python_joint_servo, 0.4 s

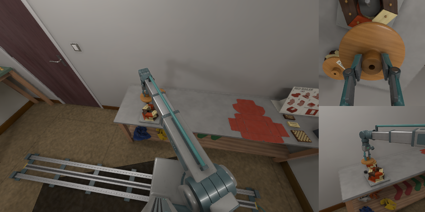R joints -32 91 131 131 0 -91 11, 666 380 194, 1 0 -100, -36 93 0, 35. Torso joints 552. Base. Camera 28 180 899, 60 8 -80, 14 -99 0
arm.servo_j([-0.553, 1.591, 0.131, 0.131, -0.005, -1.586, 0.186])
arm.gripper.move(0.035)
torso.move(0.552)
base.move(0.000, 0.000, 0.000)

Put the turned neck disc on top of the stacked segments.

arm.servo_j([-0.574, 1.593, 0.086, 0.086, -0.003, -1.592, 0.267])
arm.gripper.move(0.000)
